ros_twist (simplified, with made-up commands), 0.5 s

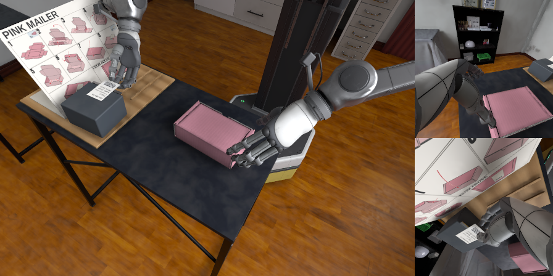R 676 -352 826, 91 34 -25, -26 -2 -96, 17, tips 16 35 134, 24 67 135, 7 69 135, -11 68 132. L 677 71 864, -2 -62 -79, -100 3 0, 104, tips 8 13 132, 25 -116 133, 6 -117 133, -11 -118 129. Base. Camera 1060 160 1308, -57 -28 -78, -52 85 7

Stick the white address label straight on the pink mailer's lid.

right_twist: {linear: {x: 0.022, y: 0.002, z: 0.001}, angular: {x: 0.00, y: 0.00, z: 0.00}}
right_gripper: {position: 0.017}
right_thumb: {thumb_x: 0.001, thumb_y: 0.000, thumb_z: -0.001}
right_index: {index_x: 0.002, index_y: 0.000, index_z: 0.000}
right_middle: {middle_x: 0.000, middle_y: 0.000, middle_z: 0.000}
right_ring: {ring_x: 0.000, ring_y: 0.000, ring_z: 0.000}
left_twist: {linear: {x: 0.000, y: 0.000, z: 0.000}, angular: {x: 0.00, y: 0.00, z: 0.00}}
left_gripper: {position: 0.104}
left_thumb: {thumb_x: -0.001, thumb_y: 0.000, thumb_z: -0.001}
left_index: {index_x: 0.000, index_y: 0.005, index_z: 0.003}
left_middle: {middle_x: 0.000, middle_y: 0.002, middle_z: 0.001}
left_ring: {ring_x: 0.000, ring_y: 0.000, ring_z: 0.000}
cmd_vel: {linear: {x: 0.000, y: 0.000}, angular: {z: 0.000}}
